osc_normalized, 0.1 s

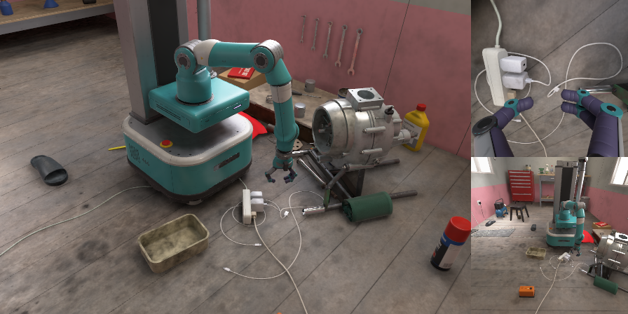R 430 96 126, -1 -1 -100, 58 81 -1, 35, tips 0 -28 108, 10 21 110, -10 21 110. Camera 1058 -796 1021, -57 58 -59, 71 70 1

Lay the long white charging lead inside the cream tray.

[0.030, 0.056, -0.109, 0.002, 0.002, -0.035, 0.47, 0.000, 0.013, -0.001, 0.000, 0.000, 0.000, 0.000, 0.000, 0.000]
